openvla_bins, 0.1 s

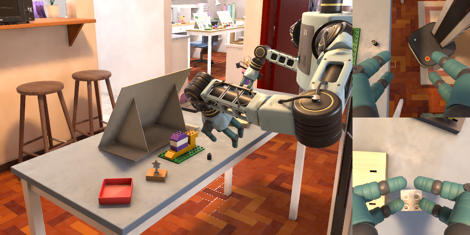R 335 -131 1771, -37 83 43, 31 -33 89, 7, tips 19 -13 106, 19 11 106, -19 18 109, -19 -18 109. L 152 57 1056, 40 59 70, 77 20 -61, 58, tips 19 37 131, 19 -37 131, -19 -37 131, -19 37 131. Base. Camera 1353, -1 -94 -33

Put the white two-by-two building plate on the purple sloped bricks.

119 129 112 128 121 126 17 128 128 128 128 128 128 128 128 128 128 128 128 128 128 128 128 128 128 133 128 128 128 128 128 128 128 128 128 128 128 128 128 128 128
